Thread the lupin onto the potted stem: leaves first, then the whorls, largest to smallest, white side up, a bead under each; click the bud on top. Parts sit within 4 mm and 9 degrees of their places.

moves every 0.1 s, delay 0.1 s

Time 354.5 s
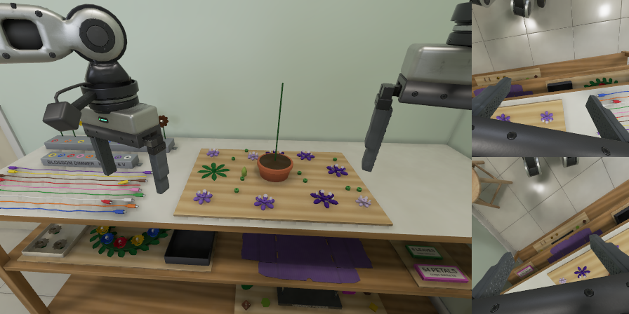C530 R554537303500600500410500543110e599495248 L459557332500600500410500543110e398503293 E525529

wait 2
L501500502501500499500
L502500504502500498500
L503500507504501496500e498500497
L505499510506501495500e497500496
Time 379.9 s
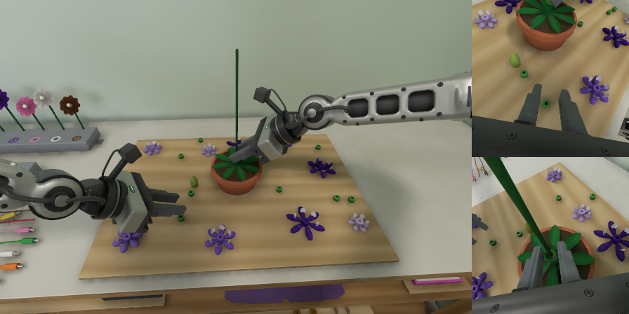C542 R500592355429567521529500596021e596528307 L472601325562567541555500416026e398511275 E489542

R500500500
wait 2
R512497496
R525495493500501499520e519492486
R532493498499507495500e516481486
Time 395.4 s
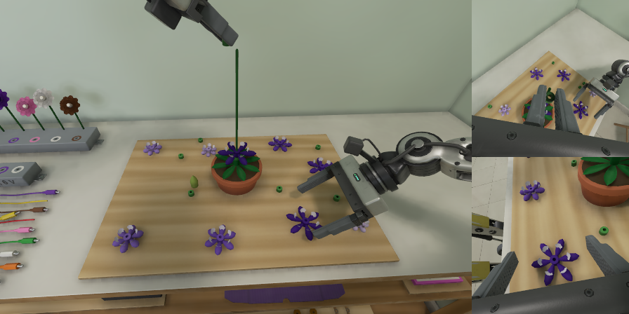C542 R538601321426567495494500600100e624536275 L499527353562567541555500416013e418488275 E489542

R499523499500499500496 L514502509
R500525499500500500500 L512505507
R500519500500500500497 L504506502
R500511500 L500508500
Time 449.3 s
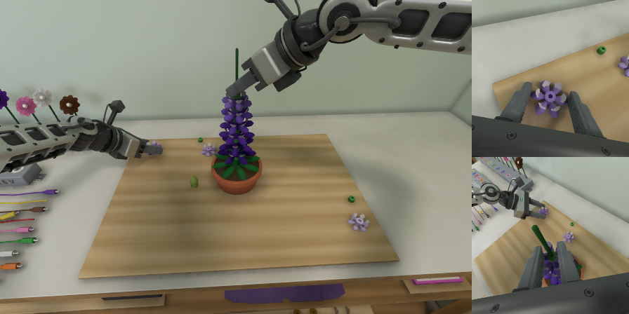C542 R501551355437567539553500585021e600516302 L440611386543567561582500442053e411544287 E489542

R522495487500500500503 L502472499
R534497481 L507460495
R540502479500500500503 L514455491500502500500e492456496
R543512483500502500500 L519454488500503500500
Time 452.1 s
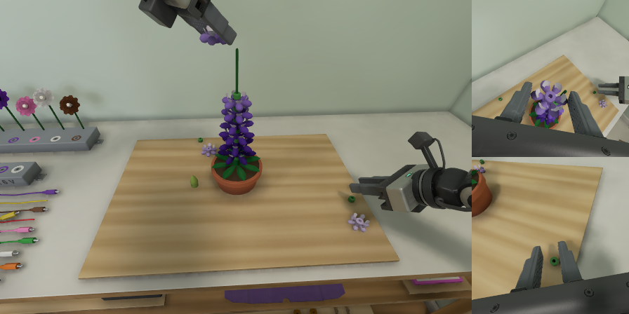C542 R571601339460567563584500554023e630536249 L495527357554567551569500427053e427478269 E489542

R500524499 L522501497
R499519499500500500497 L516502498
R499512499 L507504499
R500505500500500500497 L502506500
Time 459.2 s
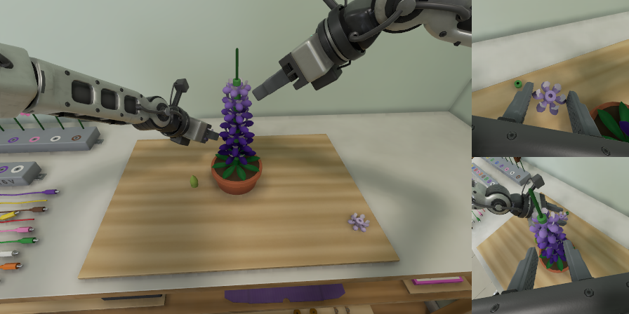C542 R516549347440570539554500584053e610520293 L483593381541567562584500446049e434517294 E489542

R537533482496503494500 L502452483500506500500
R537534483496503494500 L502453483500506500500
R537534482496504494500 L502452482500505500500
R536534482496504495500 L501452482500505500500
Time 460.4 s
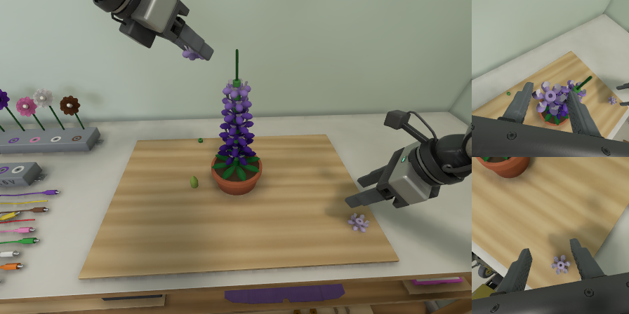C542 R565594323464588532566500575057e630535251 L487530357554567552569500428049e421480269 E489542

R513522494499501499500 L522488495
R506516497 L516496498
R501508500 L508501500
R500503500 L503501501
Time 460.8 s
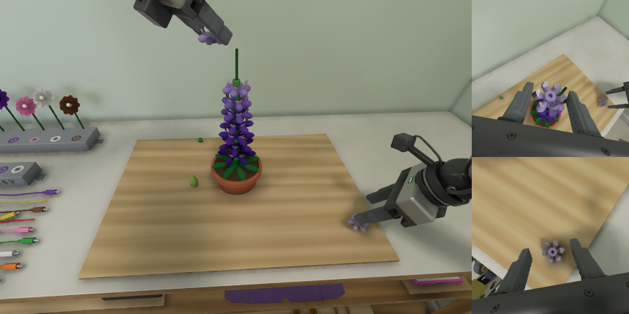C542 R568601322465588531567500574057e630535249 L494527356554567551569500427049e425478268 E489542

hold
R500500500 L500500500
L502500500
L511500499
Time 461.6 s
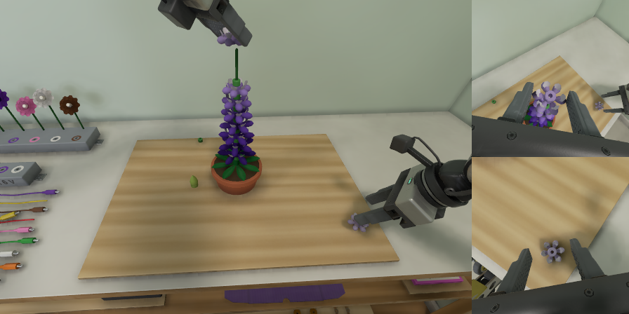C542 R568601322465588531567500574057e630535249 L502527355554567551569500427049e430477270 E489542

L502506500
L500509500
L499511500e501500502
L500514500e502501502
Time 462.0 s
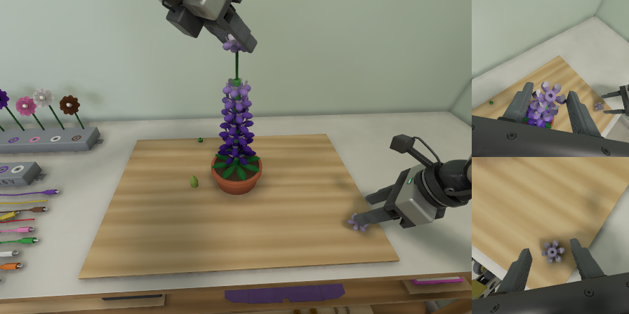C542 R568601322465588531567500574057e630535249 L503530356554567551569500427049e432477271 E489542

L500516500e501503504
L500521500e500506506
L500522500e500506506
L500519500e500505505
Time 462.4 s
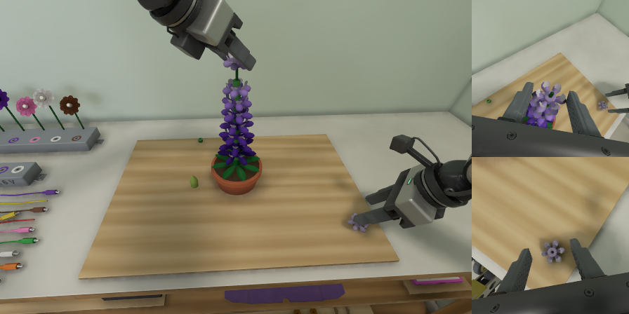C542 R568601322465588531567500574057e630535249 L503538356554567551569500427049e432479272 E489542

L500510500500500500510e500503503
L500504500500500500509e500501501
hold
hold
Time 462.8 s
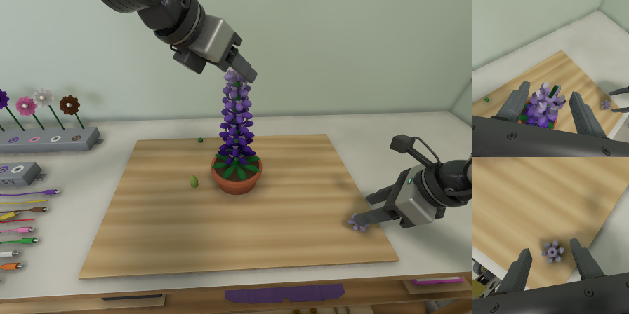C542 R568601322465588531567500574057e630535249 L503542356554567551569500427058e433480274 E489542

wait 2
L491498491
L480498484500500500487
L469502485501497499500
L463510493501494499477
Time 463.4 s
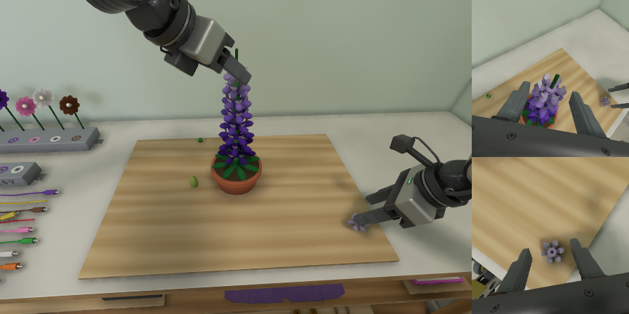C542 R568601322465588531567500574057e630535249 L499541352554567551569500427050e429478271 E489542

L467520510501492499500
L475528527501491499500
L481533536501490499500
L484532537501490499500
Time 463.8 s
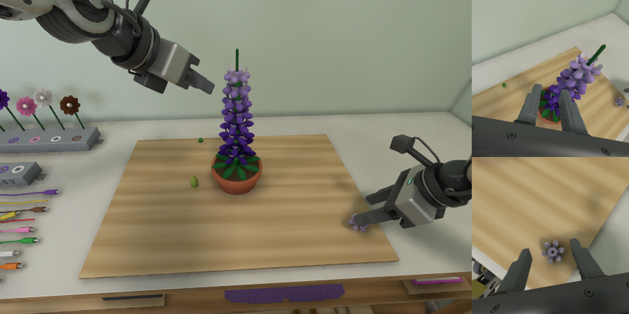C542 R568601322465588531567500574057e630535249 L485551358548565559577500437027e424483273 E489542

L486532537501490499500
L488531536502490499500
L492524527502492499500
L495515516501495500500e505514511
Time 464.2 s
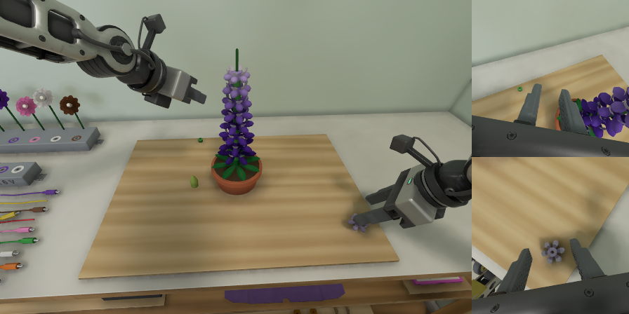C542 R568601322465588531567500574057e630535249 L480563372541563566585500447027e428490281 E489542

L496511511501497500500e502512508
L496512513501496500500e502513508
L497513513501496500500e504513509
L497512512501496500500e504512508
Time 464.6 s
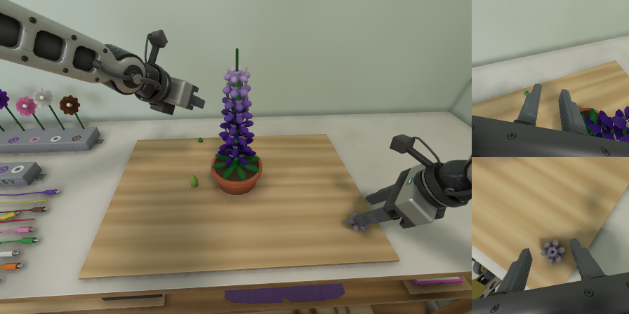C542 R568601322465588531567500574057e630535249 L478569378537562569588500452027e430496285 E489542

L497514511500496499500e501515508
L497515511500496499500e495520508
L497515512501496500500e491525508
L497514512502496500500e492526508
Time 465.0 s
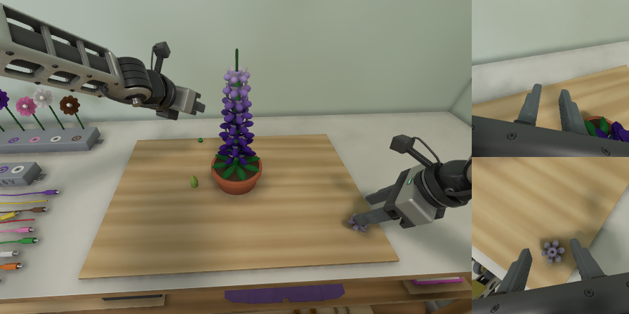C542 R568601322465588531567500574057e630535249 L476576383534561571591500458027e429506290 E489542

L498514512501496500500e494525507
L499522515501495500500e494536508
L500535519502492499500e497554510
L499540520502492499500e503557508
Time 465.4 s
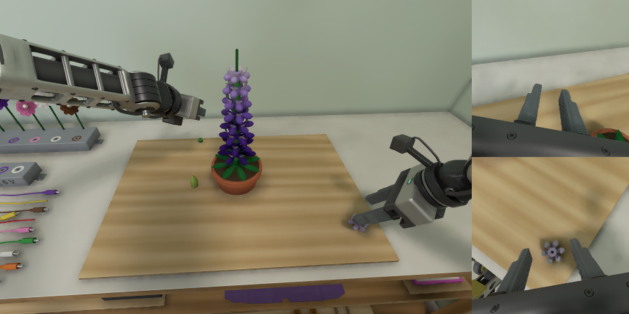C542 R568601322465588531567500574057e630535249 L476583388529560574593500463027e427516293 E489542

L498535518501495500500e511548506
L497526514501498500500e511533502
L496519510e509522501
L496510506e504513500
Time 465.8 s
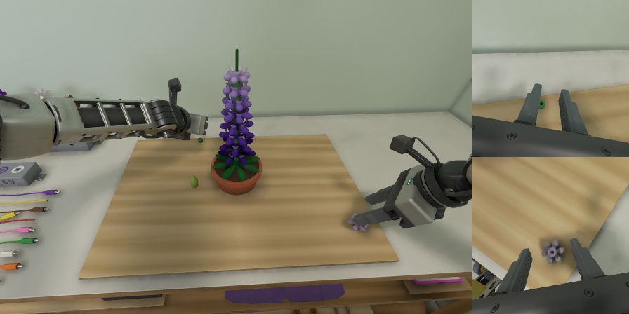C542 R568602322465588531567500574057e630535249 L475598395524559577596500471027e430536295 E489542

Le501505500
hold
hold
L501502500
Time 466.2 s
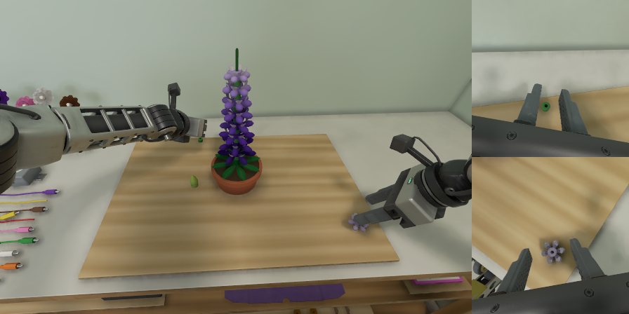C542 R568601322465588531567500574057e630535249 L474600397524559578596500471027e431539295 E489542

L501512500
L500522500
L500523500
L500518500
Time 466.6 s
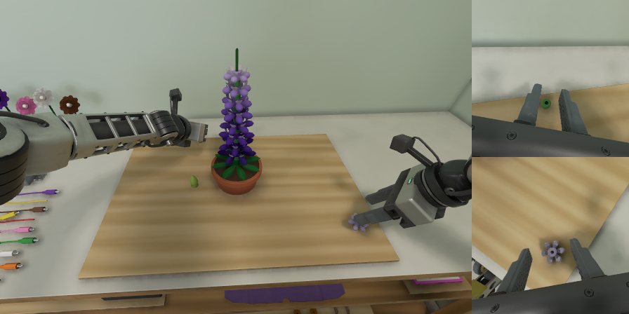C542 R568601322465588531567500574057e630535249 L474605397524559577596500471027e433543295 E489542

L500511500
L500506500
hold
hold
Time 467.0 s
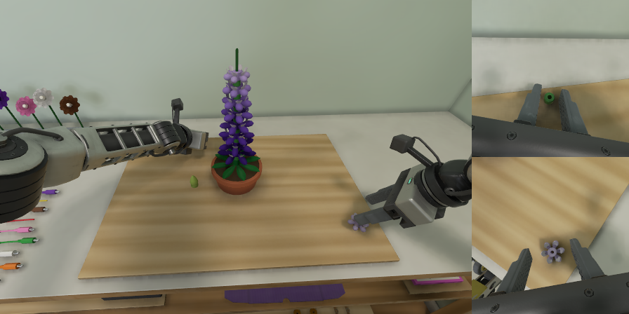C542 R568601322465588531567500574057e630535249 L474611397524559578596500471027e435547295 E489542

L500499500500500500485
hold
hold
hold
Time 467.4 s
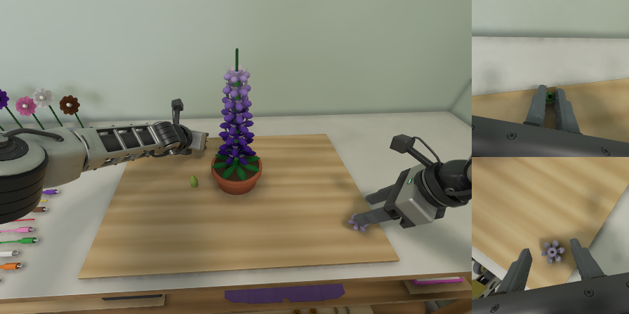C542 R568601322465588531567500574057e630535249 L474611397524559577596500471014e435547295 E489542

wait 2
L500487500
L501474499
L503462492500502500500
L505457485499505500500
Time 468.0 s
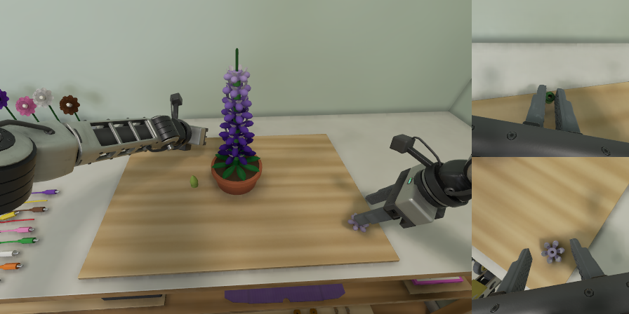C542 R568601322465588531567500574057e630535249 L474605397524558578596500471014e432543295 E489542

L506454479500508500500e474459494
L509456474500510500500e475459491
L510458472500511500500
L510460471499511500500
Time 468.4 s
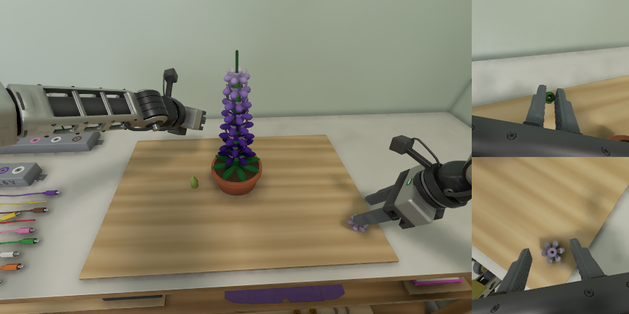C542 R568602322465588531567500574057e630535249 L477587388531558575592500461014e421528293 E489542

L510459471499511500500
L510459470500511500500
L510459470500511500500
L510459470500510500500
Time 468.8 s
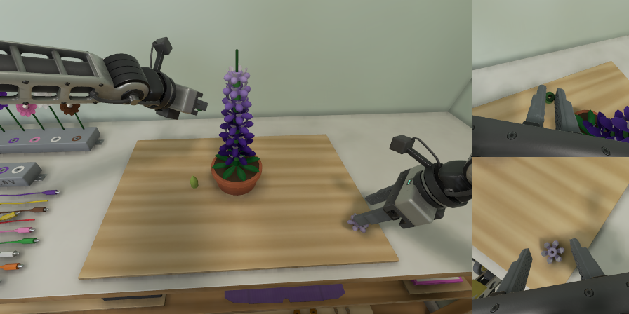C542 R568602322465588531567500574057e630535249 L481569376543559569585500447014e413514286 E489542

L511459470500510500500
L511459470499511500500
L511459471499511500500
L511459471500511500500
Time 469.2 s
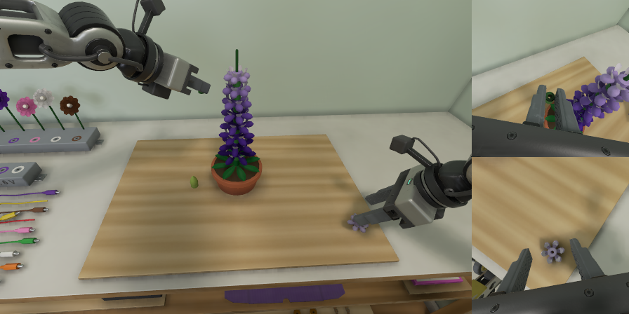C542 R568602322465588531567500574057e630535249 L485551363553559561576500435014e406506279 E489542

L512459472500511500500e493490489
L514460475500510500500
L519467486500507500500
L522477497499504499500
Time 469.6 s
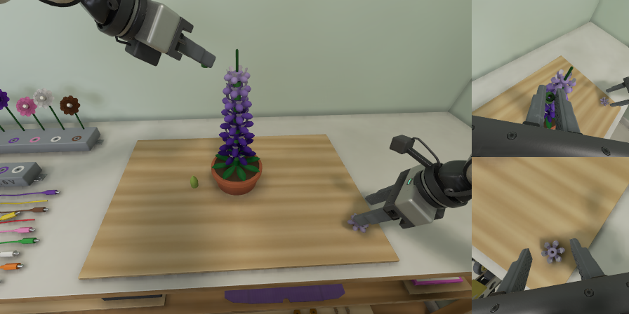C542 R568602322465588531567500574057e630535249 L491533351561559552565501424014e403502274 E489542

L520489505
L514497507
L507500505
L502500502501500500500
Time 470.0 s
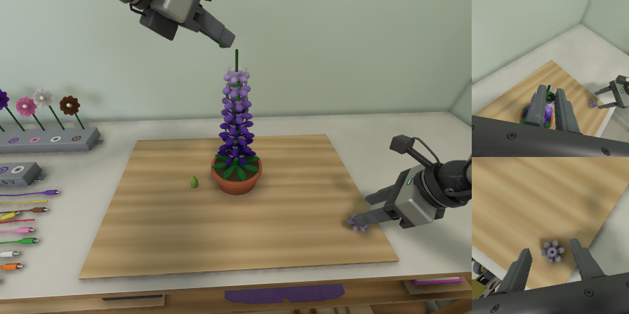C542 R568602322465588531567500574057e630535249 L499527351564559550562499421014e408500278 E489542

hold
hold
R500512500500501500497 L508501507
R499523499500502500500 L514502512
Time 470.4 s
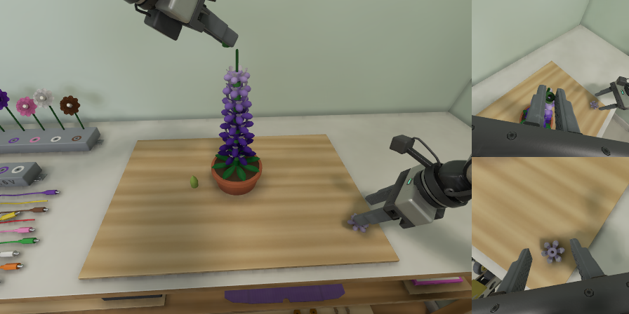C542 R568602322465588531567500574057e630535249 L499527352564559550562500421014e409500278 E489542

R499525500500502500497 L512505510
R500519500 L504506504
R500511499500500500497 L499508500
R501505500 L500511499
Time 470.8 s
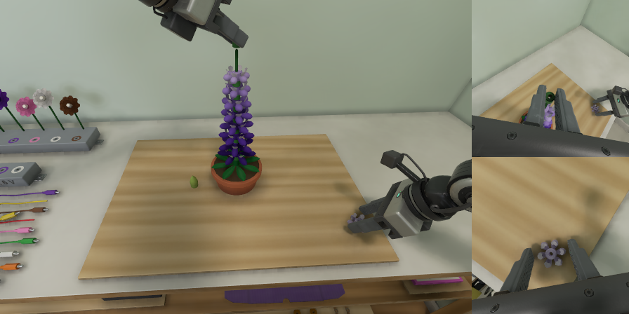C542 R568611321466588532569500573047e630535253 L503529355564559550562500421014e413501281 E489542

R500502500500500500497 L500515500
L500517500
R500500500500500500497 L499516500
L500511500500500500507
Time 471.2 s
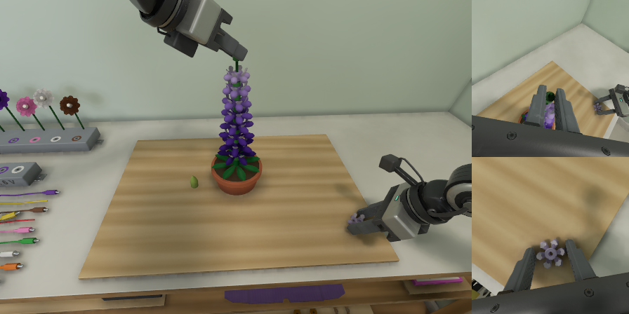C542 R568612321466588532569500573043e630535254 L503535355564559550562500421013e412503282 E489542

L500505500
hold
hold
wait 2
R499486500 L490499493
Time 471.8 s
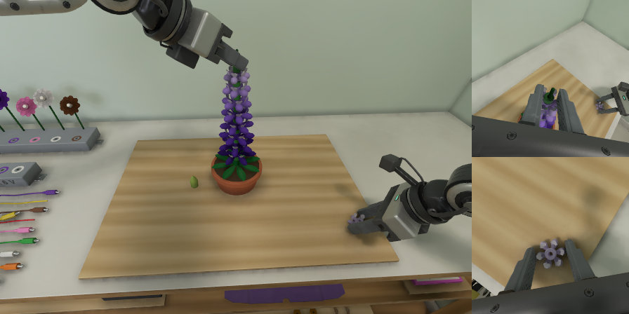C542 R568612322466588532569500573043e630535254 L503537355564559550562500421020e412504282 E489542

R497471501 L479501486500500500506
R490459504 L474515485499501501500
R482455508 L475533489498502502509
R476454511500499500500 L478545495498502502500e484518495
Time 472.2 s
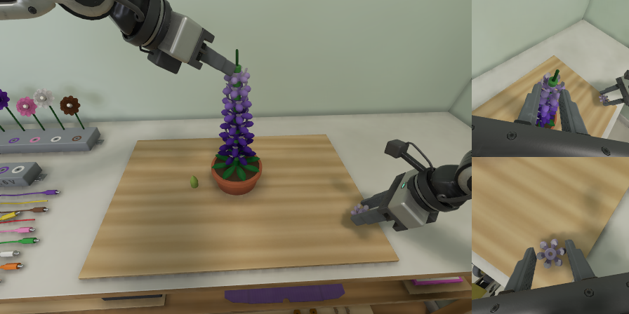C542 R566601322466588532569500573043e630534251 L496540351563559550562500421026e405505278 E489542

R471455513 L481548499498502502500e489520499
R469457514 L484549501498502502500
R468458515 L485550502499502502500
R468459514 L484550501499502502500
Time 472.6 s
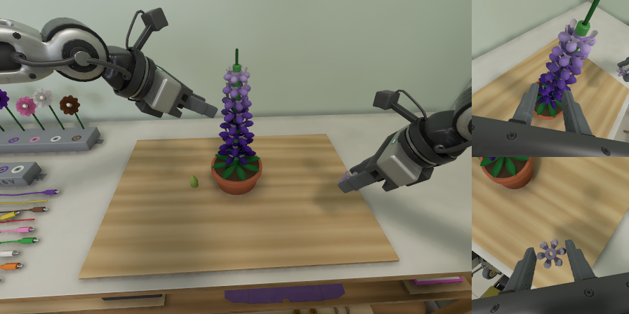C542 R555582327466588532568500573043e628533263 L488559350563562546559500419034e399514277 E489542

R468459514500499500500e484482538 L484549501499503502500
R468459514e481478537 L484549501498502502500
R468458515e478476535 L485548501498502502500
R468458514 L488543501499502502500
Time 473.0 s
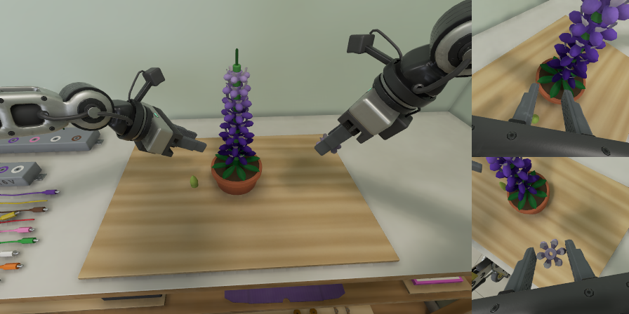C542 R541564334466588532567500574043e621525279 L481581350563565543556500417034e397526278 E489542

R468458514 L491537501
R468459514 L495526500500500501500
R468459515500499500500 L498518500
R467460516 L499509500
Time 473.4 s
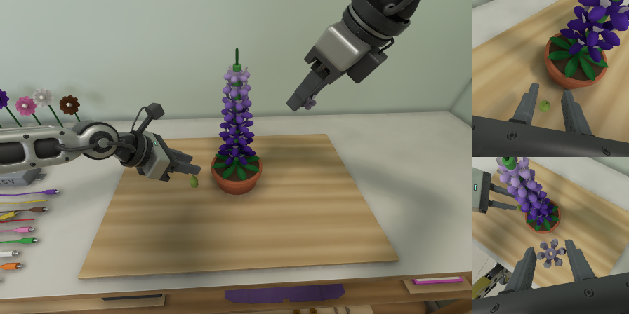C542 R527545340466589531567500574043e609515293 L477597350562567541555500416034e397536278 E489542

R466463517
R468472518e466479516
R471482518e470484512
R478491515
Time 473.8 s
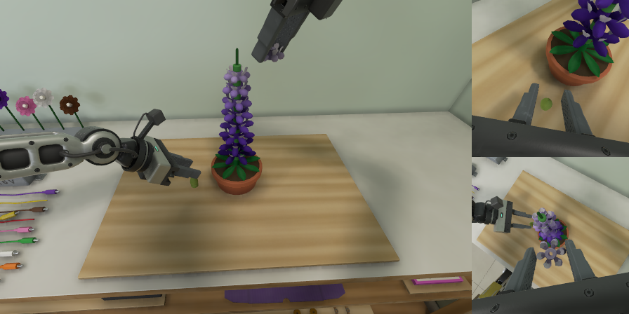C542 R513530347466589531567500574043e594505302 L476599350562567541555500416034e397537278 E489542

R485497511
R493500506
hold
hold
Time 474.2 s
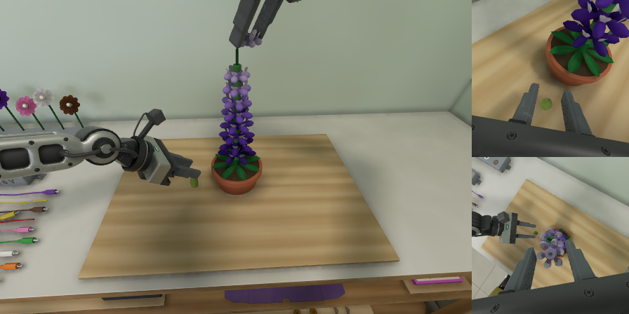C542 R506527352466589531567500574043e586502305 L476599350562567541555500416034e397537278 E489542

hold
R491501507 L500507500
R484502512 L500514500
R488505509 L500516500
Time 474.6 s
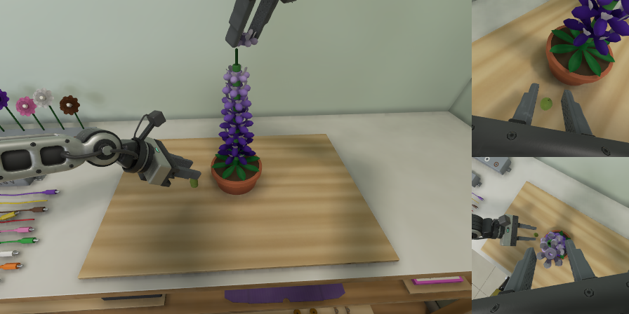C542 R503528354465588531567500574043e584502306 L476601350562567541555500416034e397538278 E489542

R496506503 L500514500
R500508500 L501513499
R500511500 L500511500
R500512500 L499509500
